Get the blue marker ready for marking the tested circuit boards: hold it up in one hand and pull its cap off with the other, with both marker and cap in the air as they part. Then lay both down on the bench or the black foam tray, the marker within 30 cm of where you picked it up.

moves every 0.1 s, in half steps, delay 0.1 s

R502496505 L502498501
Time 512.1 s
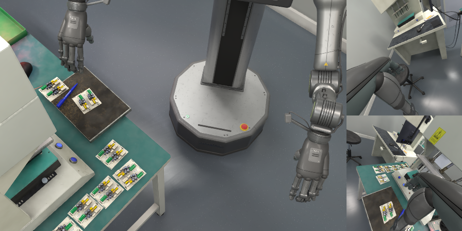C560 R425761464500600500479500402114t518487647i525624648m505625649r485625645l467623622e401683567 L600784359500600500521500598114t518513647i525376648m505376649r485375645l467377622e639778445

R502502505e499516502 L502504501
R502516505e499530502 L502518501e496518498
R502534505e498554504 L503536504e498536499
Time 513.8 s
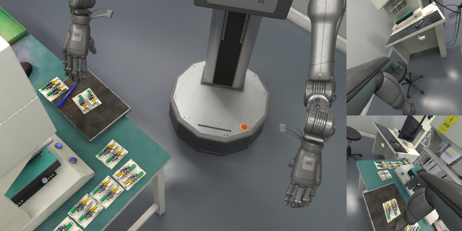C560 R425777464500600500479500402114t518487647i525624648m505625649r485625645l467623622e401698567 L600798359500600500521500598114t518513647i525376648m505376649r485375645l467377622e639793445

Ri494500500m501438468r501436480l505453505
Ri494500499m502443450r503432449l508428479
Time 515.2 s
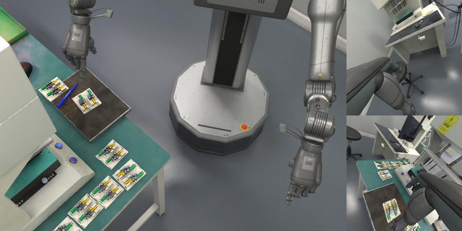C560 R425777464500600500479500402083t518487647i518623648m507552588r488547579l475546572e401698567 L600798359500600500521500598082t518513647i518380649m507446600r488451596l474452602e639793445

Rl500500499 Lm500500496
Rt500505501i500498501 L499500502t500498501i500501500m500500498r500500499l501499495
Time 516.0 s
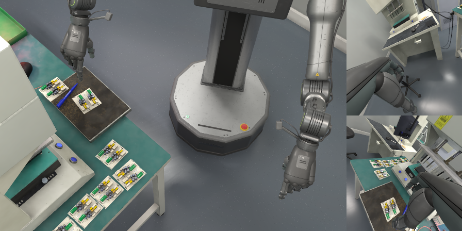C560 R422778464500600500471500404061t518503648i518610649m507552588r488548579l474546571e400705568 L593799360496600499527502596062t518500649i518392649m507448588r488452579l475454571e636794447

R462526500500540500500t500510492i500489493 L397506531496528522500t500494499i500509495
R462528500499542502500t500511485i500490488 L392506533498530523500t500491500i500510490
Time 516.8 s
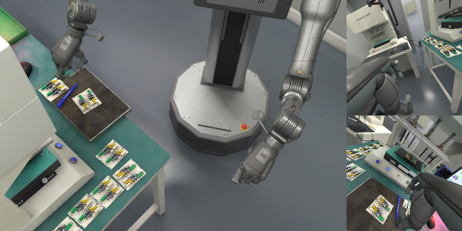C560 R408789462500600500427500432021t520527628i520581630m507552588r488548579l474546571e403744563 L553802371469595502557517580027t519478630i520417630m507448588r488452579l475454571e616799455

R465532499500542500500t501505500i501496500 L388506531495530524500t501490499
R468534498501542503500t499500500i500499500 L388508531495530524500t500498501i501506498m500500499r500500499l500499498
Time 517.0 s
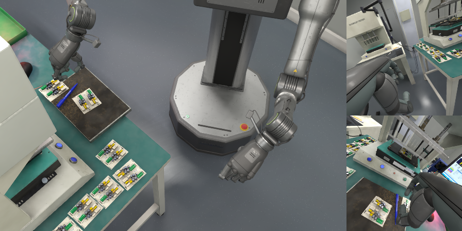C560 R405791462501600500421500439015t520532628i521578630m507552588r488548579l474546571e404748562 L545802373465593503562521576022t520474628i520420630m507448588r488452579l475454571e614799455

R468536498501544503500t500501498i501492497m500500498r500500498l500501499 L389508529497530525500t500502500i500501500m500500501r500499500l500499499
R470538497501544503500t500498500i500499500m500500501r500501500l501500500 L389508529497530525500t500500499m500500501r500500501
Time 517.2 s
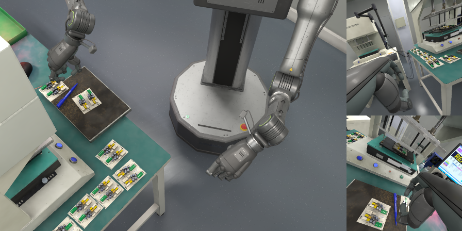C560 R402794462501600500414500449013t521534628i521577630m507552588r488548579l474546571e406754559 L535803375459591505567526570016t520469628i521422629m507448588r488452578l475454571e609798457

R471540500501544503500t501502500m500500501r500500501 L389508529497530525500t500497498i500501499m500500501r500500501
R472540498501544503500t500503500i500499500m500500501r500500501 L389506529495530524500t501489497i502509496m500500497r500500497l500500498
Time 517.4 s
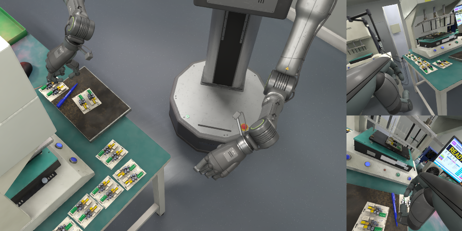C560 R399798461500600500408500461011t520534627i522573628m507552587r488548578l474547570e409762556 L525804378453588509571531563018t520471628i521422630m507448588r488452578l475453570e605797457

R476540500500544500500t501510496i502490495m500500497r500500497l500501498 L388506531495532524500t500499500i500499500m500499500r500500499l500500501
R477542498500542500500t500502500i500501500m500501500r499500500l500501500 L386506530495532524500t500500501i499499501m500500501l500500501
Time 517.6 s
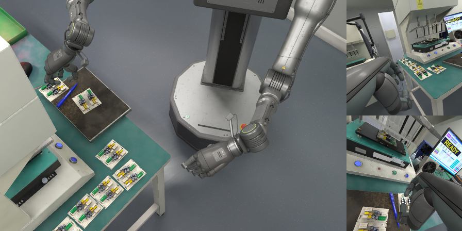C560 R397801461500600500404500474011t521535628i521575630m507552588r488548579l475546571e412768552 L515804380448585512574537556012t520467627i521425628m507449588r488452578l474453570e600795457

R480544500499542502500i499504502m500500501r500500501l500500501 L387508528495530524500i499494502r500500502
R482544500501542503500 L390508527498528523500
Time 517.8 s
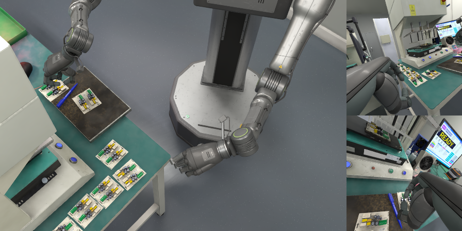C560 R395805461501600500401501486003t521540626i522569627m507552587r488548577l475547570e415773549 L505805383444581516576543548013t520466627i521424629m507448588r488452578l474453571e596793455

R487542500501542503500 L397506526496528522500
R491538500502538501500 L405506523497526521500
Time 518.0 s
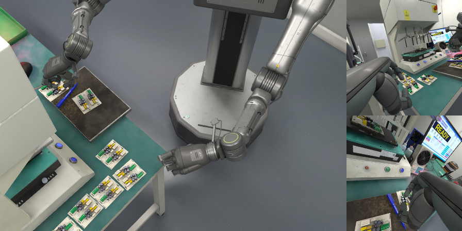C560 R393809461500600499400500499008t521537628i521575630m507552588r488548579l475546571e418777545 L494806385440577521577549541014t520467628i521421629m507448589r488452579l474453571e591788453

R496534500502532501500 L416504522496522518500
R497530501502526501500 L431504518498518514500
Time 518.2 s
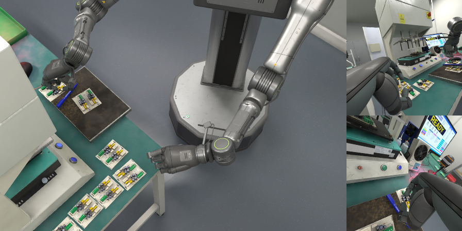C560 R391813461500600500401500511009t521537628i521575630m507552588r488548579l475546571e421781541 L486806388437574525577554534014t520467628i521421629m507448589r488452579l474453571e587782449

R499522502499520502500 L449500514498514510500
R501514503499516502500 L466498511498510508500
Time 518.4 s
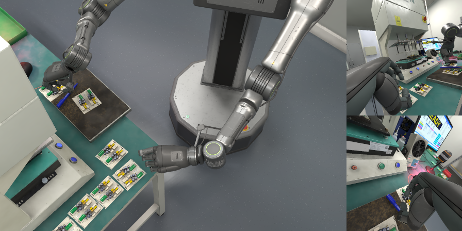C560 R391816461500600500402500519009t521537628i521575630m507552589r488548579l475546571e423783539 L479807389436571529576558529014t520467628i521421629m507448589r488452579l474453571e583775445

L483496507
R504502502
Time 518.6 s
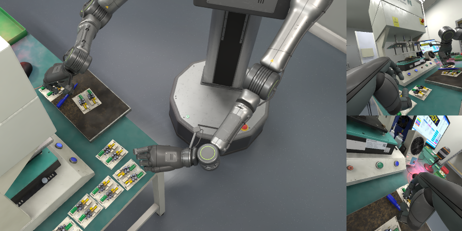C560 R391818461500600500403500524009t521537628i521575630m507552589r488548579l475546571e424785538 L475807390435569531576560526014t520467628i521421629m507448589r488452579l474453571e580768442

R502498501
L505496504
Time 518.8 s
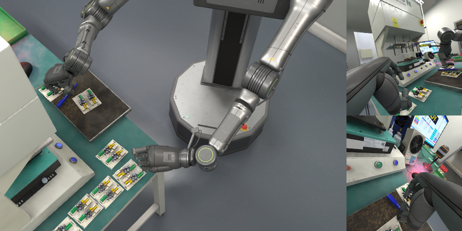C560 R391818461500600500403500526009t521537628i521575630m507552589r488548579l475546571e425785537 L473807390434569531576560526014t520467628i521421629m507448589r488452579l474453571e578765440

hold
hold
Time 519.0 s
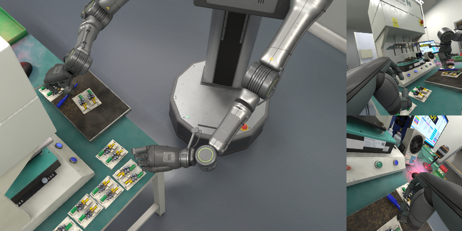C560 R391818461500600500403500526009t521537628i521575630m507552589r488548579l475546571e425785537 L473807390434569531575560526014t520467628i521421629m507448589r488452579l474453571e578765440

hold
hold
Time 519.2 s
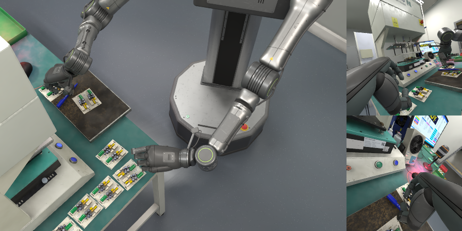C560 R391818461500600500403500526009t521537628i521575630m507552589r488548579l475546571e425785537 L473807390434569531576560526014t520467628i521421629m507448589r488452579l474453571e578765440

hold
R503496504
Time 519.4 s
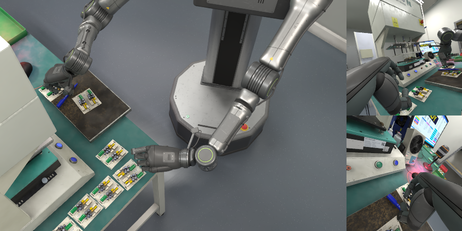C560 R391818461500600500403500526009t521537628i521575630m507552589r488548579l475546571e425785537 L473807390434569531576560526014t520467628i521421629m507448589r488452579l474453571e578765440

R503494504
hold
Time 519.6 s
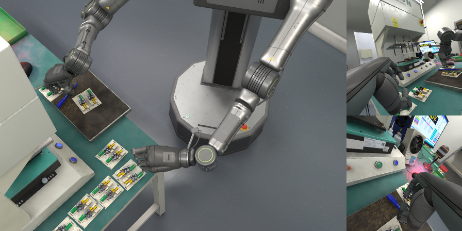C560 R391818461500600500403500526009t521537628i521575630m507552589r488548579l475546571e425785537 L473807390434569531576560526014t520467628i521421629m507448589r488452579l474453571e578765440

R504494502
R504496502
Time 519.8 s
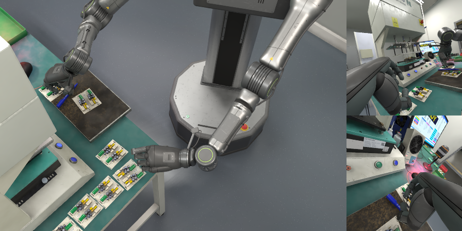C560 R391818461500600500403500526009t521537628i521575630m507552589r488548579l475546571e425785537 L473807390434569531576560526014t520467628i521421629m507448589r488452579l474453571e578765440

hold
hold
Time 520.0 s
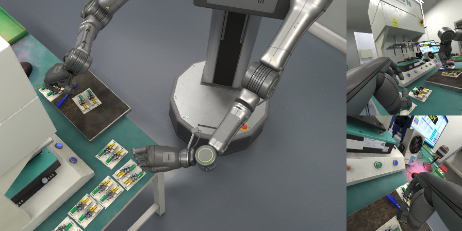C560 R391818461500600500403500526009t521537628i521575630m507552589r488548579l475546571e425785537 L473807390434569531576560526014t520467628i521421629m507448589r488452579l474453571e578765440

R505508503498498499500
R508520506496498500500
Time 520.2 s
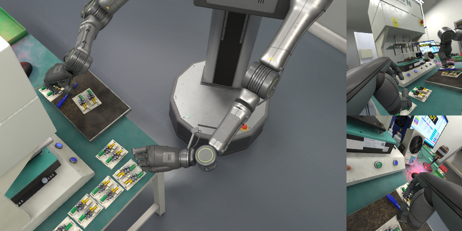C560 R391818461500600500403500526009t521537628i521575630m507552589r488548579l475546571e425785537 L473807390434569531576560526014t520467628i521421629m507448589r488452579l474453571e578765440

R510536507497498501500
R511546505502500501500
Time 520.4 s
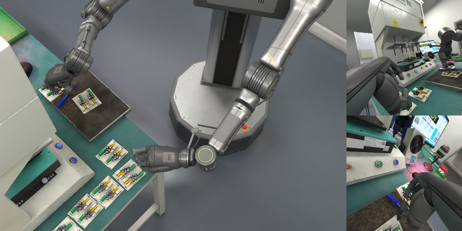C560 R392820461500600499403500525009t521537628i521575630m507552589r488548579l475546571e426787539 L473807390434569531576560526014t520467628i521421629m507448589r488452579l474453571e578765440

R508546502
R506542501
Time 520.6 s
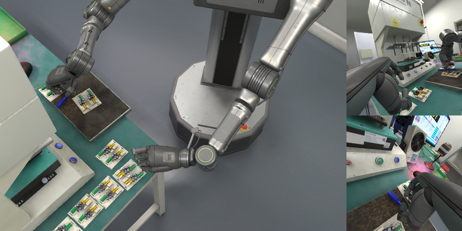C560 R392823461500600499403500525009t521537628i521575630m507552589r488548579l475546571e427788539 L473807390434569531576560526014t520467628i521421629m507448589r488452579l474453571e578765440

R504532502
R503522504
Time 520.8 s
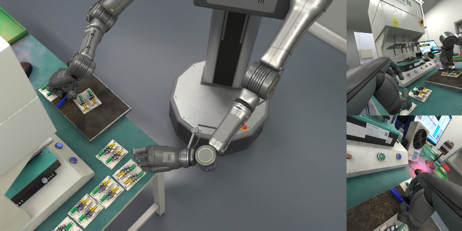C560 R393827461500600500403500525009t521537628i521575630m507552589r488548579l475546571e430790539 L473807390434569531576560526014t520467628i521421629m507448589r488452579l474453571e578765440

R503512504
R503508504
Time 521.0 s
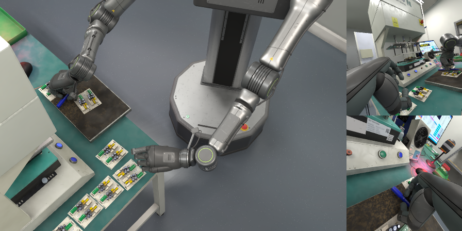C560 R393829461500600500403500525008t521537628i521574629m507552588r488548579l475546571e431791539 L473807390434569531576560526014t520467628i521421629m507448589r488452579l474453571e578765440

hold
Rt500499501
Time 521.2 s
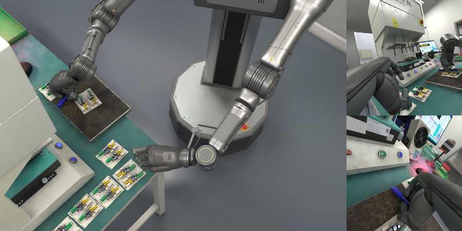C560 R393829461499600500403499525008t521537627i521574629m507552588r488548579l475546571e431792539 L474807390434569531575560526014t520467628i521421629m507448589r488452579l474453571e578765440

Ri499502502
hold
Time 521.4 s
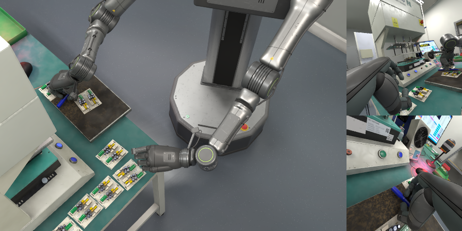C560 R393829461499600500403499525008t521537627i521574628m507552588r488548579l475546571e431792539 L474807390434569531575560526014t520467628i521421629m507448589r488452579l474453571e578765440

Rt500503501i500498502
Rt500504500i500496501
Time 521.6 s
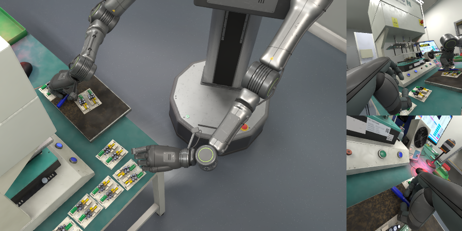C560 R393829461500600500403500525008t521537627i521574629m507552588r488548579l475546571e431792539 L474807390434569531576560526014t520467628i521421629m507448589r488452579l474453571e578765440

Rt500504500
Ri500496501
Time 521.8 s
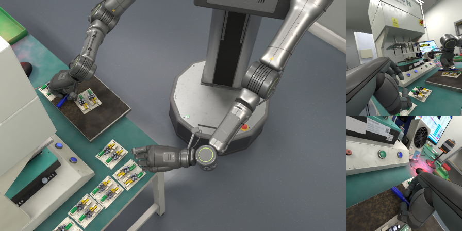C560 R392829461499600500403499525006t521539628i521573629m507552588r488548579l475546571e431791539 L474807390434569531576560526014t520467628i521421629m507448589r488452579l474453571e578765440

Rt500502500i500496501
Rt500502500
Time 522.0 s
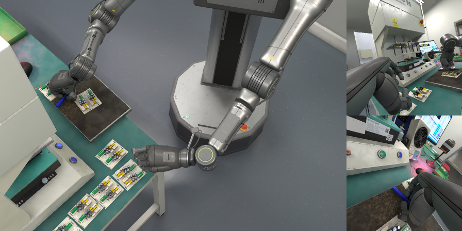C560 R392829461499600500403499525004t521540628i521572629m507552588r488548579l475546571e431791539 L473807390434569531576560526014t520467628i521421629m507448589r488452579l474453571e578765440

Rt500503501i500496501
Rt500503501i500496501
